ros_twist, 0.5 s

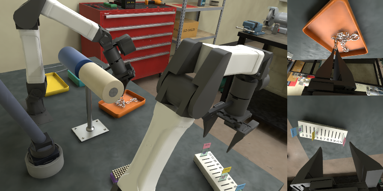R 398 -296 119, -4 1 -100, -6 100 1, 75. L 365 151 63, 33 -33 -88, 60 79 -7, 6. Camera -95 -516 535, 57 65 -50, 78 -62 8

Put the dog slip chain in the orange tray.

right_twist: {linear: {x: 0.000, y: 0.000, z: 0.000}, angular: {x: 0.00, y: 0.00, z: 0.00}}
right_gripper: {position: 0.075}
left_twist: {linear: {x: -0.009, y: -0.003, z: -0.063}, angular: {x: 0.05, y: 0.01, z: 0.09}}
left_gripper: {position: 0.000}
